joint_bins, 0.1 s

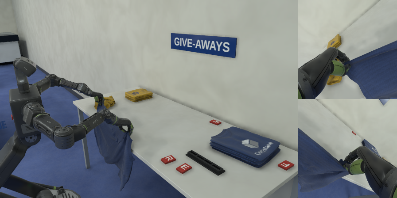R joints 65 73 -67 109 52 -50 43, 542 -346 105, 22 2 -97, 97 5 22, 0, tips 17 46 122, 22 60 126, 4 58 126, -13 50 122, -27 52 109. L joints 95 56 -103 109 42 -61 77, 570 253 102, 21 2 -98, -97 -13 -21, 0, tips 16 -47 121, 22 -58 126, 5 -55 124, -12 -50 122, -28 -53 110. Torso joints 348. Base. Camera 11 -1643 828, 45 83 -34, 87 -48 -3

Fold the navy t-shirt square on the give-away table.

128 128 128 128 128 128 128 0 128 128 128 128 128 128 128 128 128 128 128 128 128 128 128 128 128 128 128 128 128 128 0 128 128 128 128 128 128 128 128 128 128 128 128 128 128 128 128 149 130 128
